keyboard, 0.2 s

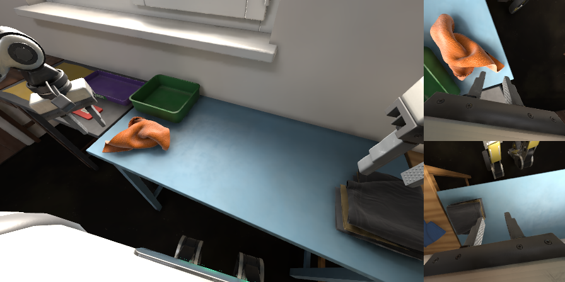R 247 200 107, 0 100 0, -94 0 33, 44. L -339 332 319, 5 100 5, -86 7 -51, 38. Base. Head 14 52. Camera 1233, 0 78 62, 100 0 0

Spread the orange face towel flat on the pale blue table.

L> a10 f20 s2 q6 l1
